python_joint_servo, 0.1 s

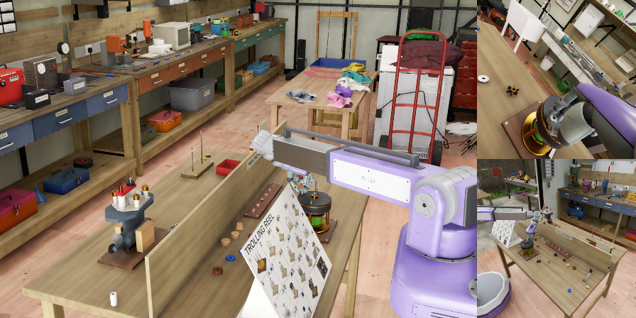R joints 35 84 235 -38 -110 119, 508 -464 145, -15 -3 -99, -93 -35 15, 8, tips 13 36 121, 24 61 123, 6 57 122, -8 28 64, -17 31 56. Torso joints 701. Base. Camera 124 1181 907, 33 -87 -36, -94 -35 0
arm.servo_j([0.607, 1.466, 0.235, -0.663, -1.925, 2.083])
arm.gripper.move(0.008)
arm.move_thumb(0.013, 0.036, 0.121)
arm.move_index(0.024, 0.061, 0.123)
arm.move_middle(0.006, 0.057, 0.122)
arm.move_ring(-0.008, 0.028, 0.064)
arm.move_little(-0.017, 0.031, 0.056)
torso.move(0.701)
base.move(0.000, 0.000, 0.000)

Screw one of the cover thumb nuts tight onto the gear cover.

arm.servo_j([0.607, 1.466, 0.235, -0.667, -1.921, 2.076])
arm.gripper.move(0.000)
arm.move_thumb(0.013, 0.037, 0.121)
arm.move_index(0.024, 0.062, 0.123)
arm.move_middle(0.006, 0.058, 0.122)
arm.move_ring(-0.008, 0.028, 0.065)
arm.move_little(-0.017, 0.031, 0.057)
